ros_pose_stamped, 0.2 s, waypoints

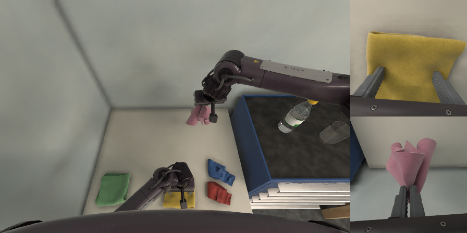R 578 -128 1106, 45 -1 -90, -7 100 -4, 4. L 283 -23 828, -10 1 -100, 0 100 1, 80. Base. Head 0 54. Camera 128 -1 1642, 58 0 -82, 0 -100 0
right_pose: {position: {x: 0.5785, y: -0.1284, z: 1.1058}, orientation: {x: -0.038, y: 0.973, z: -0.012, w: 0.228}}
right_gripper: {position: 0.0040}
left_pose: {position: {x: 0.2825, y: -0.0229, z: 0.8280}, orientation: {x: -0.002, y: -0.999, z: -0.003, w: 0.049}}
left_gripper: {position: 0.0798}
base: {forward: 0.0000, left: 0.0000, turn_left: 0.000}
head: {pan: 0.000, tilt: 0.949}

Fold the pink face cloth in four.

right_pose: {position: {x: 0.5785, y: -0.1286, z: 1.1058}, orientation: {x: -0.037, y: 0.973, z: -0.012, w: 0.228}}
right_gripper: {position: 0.0016}
left_pose: {position: {x: 0.2635, y: -0.0226, z: 0.8286}, orientation: {x: -0.002, y: -0.999, z: -0.004, w: 0.054}}
base: {forward: 0.0001, left: 0.0001, turn_left: 0.000}
